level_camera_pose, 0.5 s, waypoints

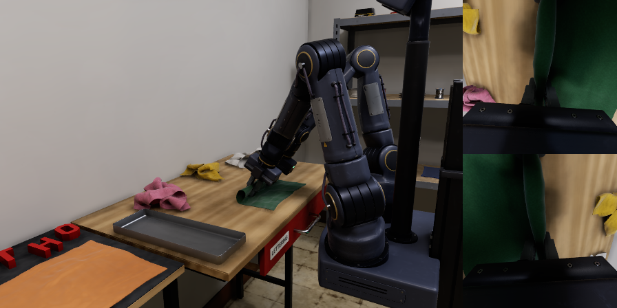R 121 399 1211, -43 87 26, -73 -50 46, 14. L 53 399 1102, -42 87 27, 73 50 -46, 15. Base. Camera 1219, -1 24 97, 100 3 0
R530600553457587526427450546014 L513600525458587527573550454015 B500500500

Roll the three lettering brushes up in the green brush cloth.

R529599553441571538439430538012 L512599526441572537561570462012
